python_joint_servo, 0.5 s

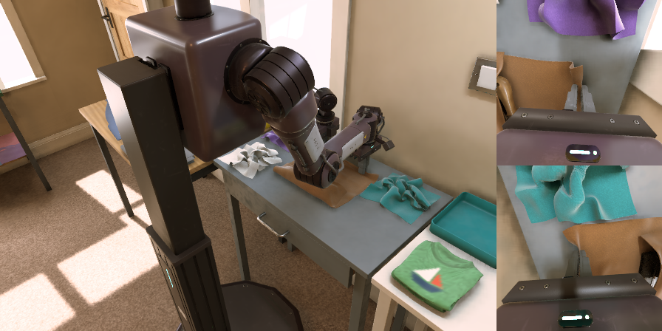R joints 23 -5 -13 63 -12 -85 -64, 552 -97 823, 1 0 -100, -100 1 -1, 2. L joints 24 -5 -14 62 -14 -85 -62, 554 83 824, 1 0 -100, 100 -1 1, 7. Torso joints 846. Base. Camera -316 -679 1613, 45 67 -59, 78 -62 -10
right.servo_j([0.393, -0.079, -0.228, 1.107, -0.206, -1.491, -1.119])
right.gripper.move(0.002)
left.servo_j([0.414, -0.090, -0.251, 1.078, -0.236, -1.485, -1.076])
left.gripper.move(0.007)
torso.move(0.846)
base.move(0.000, 0.000, 0.000)

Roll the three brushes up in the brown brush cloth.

right.servo_j([0.198, -0.015, -0.295, 1.448, -0.207, -1.528, -1.065])
right.gripper.move(0.003)
left.servo_j([0.218, -0.017, -0.327, 1.427, -0.233, -1.522, -1.012])
left.gripper.move(0.004)
